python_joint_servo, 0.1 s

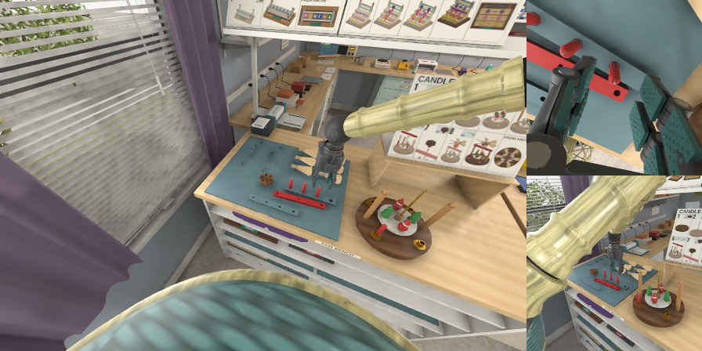R joints 126 18 46 110 -63 -53 56, 664 2 122, 1 0 -100, 24 -97 0, 45. Torso joints 671. Camera 125 30 660, 64 26 -72, 38 -93 0
arm.servo_j([2.193, 0.307, 0.798, 1.922, -1.094, -0.919, 0.972])
arm.gripper.move(0.045)
torso.move(0.671)

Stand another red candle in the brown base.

arm.servo_j([2.188, 0.305, 0.793, 1.922, -1.100, -0.911, 0.970])
